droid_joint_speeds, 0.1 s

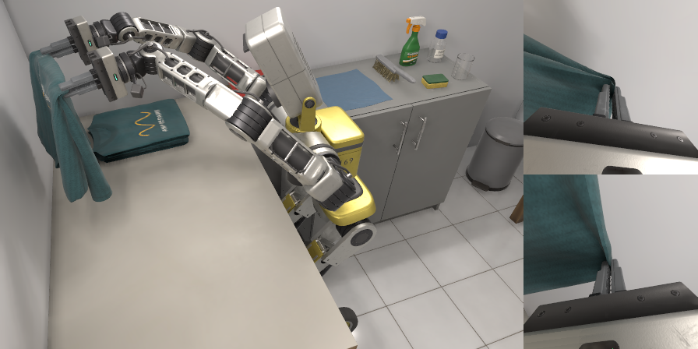R joints 127 42 -95 70 -101 38 -63, 663 -245 1260, 97 22 -10, 9 3 100, 4. L joints 138 -13 -113 47 65 -70 -14, 616 -37 1261, 97 23 -9, 8 2 100, 7. Torso joints 244. Base. Camera 472 874 1748, -24 -69 -68, -94 34 -1

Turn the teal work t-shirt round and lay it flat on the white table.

[0.00, 0.00, 0.00, 0.00, 0.00, 0.00, 0.00, 0.98, 0.00, 0.00, 0.00, 0.00, 0.00, 0.00, 0.00, 0.93, 0.000, 0.000, 0.000, -0.12]
